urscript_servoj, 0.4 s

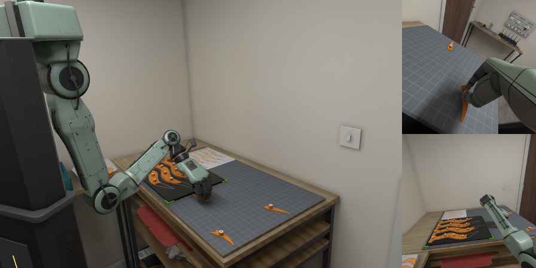R joints 21 1 114 -42 -107 88, 413 -273 54, 14 -11 -98, -51 -86 3, 2, tips 20 40 149, 22 71 150, 8 52 83, -13 49 73. Torso joints 695. Base. Camera -531 -688 628, 88 38 -29, 38 -92 -7
servoj([0.3628, 0.0183, 1.9899, -0.7304, -1.8688, 1.5284])
rq_move(250)
set_thumb([0.020, 0.040, 0.149])
set_index([0.022, 0.071, 0.150])
set_middle([0.008, 0.052, 0.083])
set_ring([-0.013, 0.049, 0.073])
set_torso([0.695])
set_base([0.000, 0.000, 0.0000])

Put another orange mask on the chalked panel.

servoj([0.3681, -0.0414, 2.1349, -0.6133, -1.7069, 1.1828])
rq_move(255)
set_thumb([0.020, 0.045, 0.148])
set_index([0.022, 0.066, 0.149])
set_middle([0.008, 0.052, 0.082])
set_ring([-0.013, 0.050, 0.072])
set_base([0.000, 0.000, 0.0001])
